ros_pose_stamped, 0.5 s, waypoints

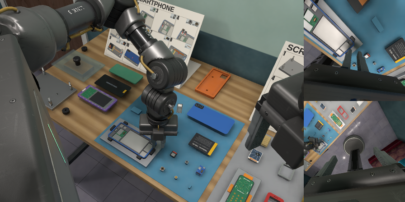R 374 -95 482, 0 0 -100, 0 -100 0, 110. L 392 284 49, 0 0 -100, 89 -46 0, 17. Base. Camera 162 -170 787, 29 62 -73, 90 -43 -1
right_pose: {position: {x: 0.3742, y: -0.0952, z: 0.4821}, orientation: {x: 1.000, y: 0.000, z: 0.000, w: 0.000}}
right_gripper: {position: 0.1100}
left_pose: {position: {x: 0.3919, y: 0.2837, z: 0.0491}, orientation: {x: -0.854, y: -0.520, z: 0.002, w: 0.001}}
left_gripper: {position: 0.0170}
base: {forward: 0.0000, left: 0.0000, turn_left: 0.000}

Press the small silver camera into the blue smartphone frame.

right_pose: {position: {x: 0.3745, y: -0.0955, z: 0.4819}, orientation: {x: 1.000, y: 0.000, z: 0.000, w: 0.000}}
left_pose: {position: {x: 0.4510, y: 0.2025, z: 0.0397}, orientation: {x: -0.971, y: -0.240, z: 0.002, w: 0.001}}
base: {forward: -0.0001, left: 0.0000, turn_left: 0.000}
